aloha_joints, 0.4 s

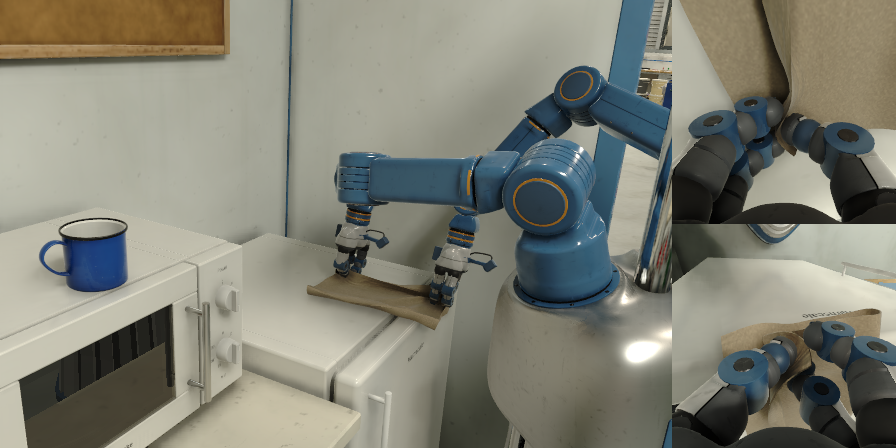R joints -17 72 11 93 -27 29 -87, 395 128 873, -17 24 -96, -68 67 29, 0, tips 0 -2 114, 16 23 115, -19 10 121. L joints 42 84 63 68 80 -84 162, 565 307 878, -7 18 -98, -69 70 18, 0, tips 0 9 112, 16 -10 114, -16 -9 114. Torso joints 286. Camera -715 722 1426, 91 -27 -31, -27 -96 5
[0.740, 1.468, 1.104, 1.184, 1.390, -1.474, 2.836, 0.00, 0.000, 0.009, 0.112, 0.016, -0.010, 0.114, -0.016, -0.009, 0.114, -0.292, 1.261, 0.190, 1.628, -0.463, 0.499, -1.520, 0.00, 0.000, -0.002, 0.114, 0.016, 0.023, 0.115, -0.019, 0.010, 0.121, 0.286]

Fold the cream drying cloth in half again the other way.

[0.736, 1.475, 1.102, 1.175, 1.387, -1.469, 2.833, 0.00, 0.000, 0.008, 0.111, 0.015, -0.009, 0.114, -0.015, -0.008, 0.114, -0.283, 1.267, 0.192, 1.620, -0.463, 0.503, -1.526, 0.00, 0.000, 0.005, 0.109, 0.015, 0.022, 0.115, -0.015, -0.001, 0.115, 0.286]
